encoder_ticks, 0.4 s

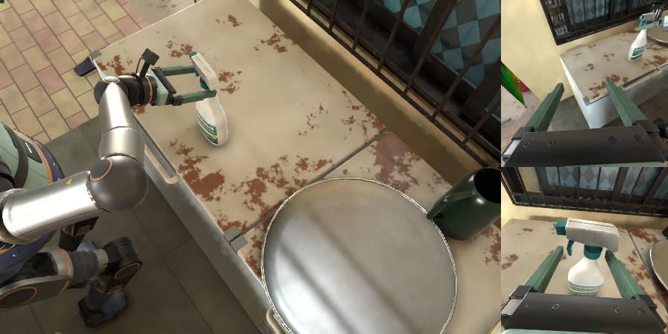R joints -55 147 59 120 -138 69 105, 558 -133 211, 90 -3 -43, -3 -100 0, 80. L joints 2 53 76 138 -74 103 5, 292 362 291, 83 -35 -42, -40 -91 -4, 80. Torso joints 259. Camera 256 -727 981, 29 38 -88, 80 -60 0
1421,3715,2722,3418,475,2838,3243,80,2067,2647,2911,3615,1204,3225,2106,80,259

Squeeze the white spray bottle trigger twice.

1382,3703,2735,3390,443,2826,3224,56,2067,2645,2911,3615,1203,3224,2105,80,260
